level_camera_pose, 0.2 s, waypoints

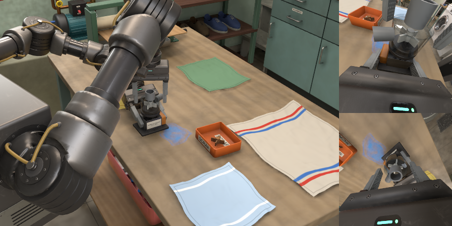R -54 629 1054, 0 100 0, -100 0 -4, 76. L -49 712 1063, 45 41 -79, -87 0 -49, 72. Camera 736, 0 54 84, 100 -1 0
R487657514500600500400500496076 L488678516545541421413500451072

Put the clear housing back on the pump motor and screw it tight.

R487659513500600500400500491076 L488679515544542421413500451062
